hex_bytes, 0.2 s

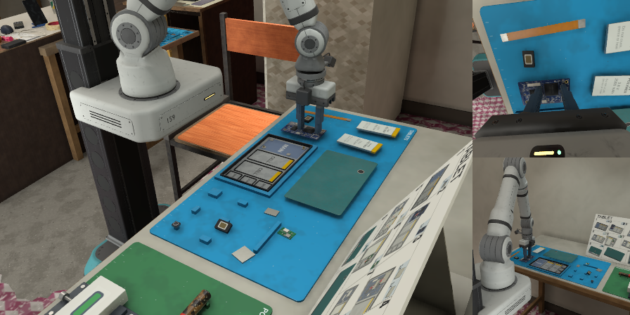R 154 547 1007, 0 100 0, 82 0 -57, 37. Base. Camera 568, -3 53 85, 100 6 0

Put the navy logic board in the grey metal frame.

8028027FB800800800C9E800800800
